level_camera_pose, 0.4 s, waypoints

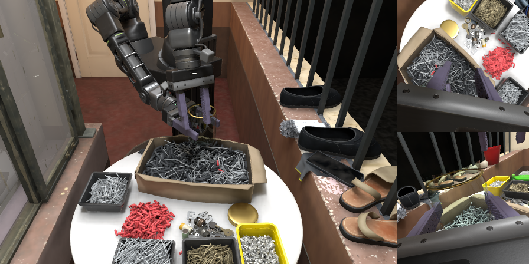R 26 529 799, 72 12 -68, -68 0 -73, 89. L -3 437 695, 13 96 -27, -91 1 -42, 50. Camera 1397, 0 56 83, 100 -1 0
R507632450572512432432500427089 L499609424513596473409501458050

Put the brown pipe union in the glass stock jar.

R507632450573512432432500427079 L497638402521595479428500430031
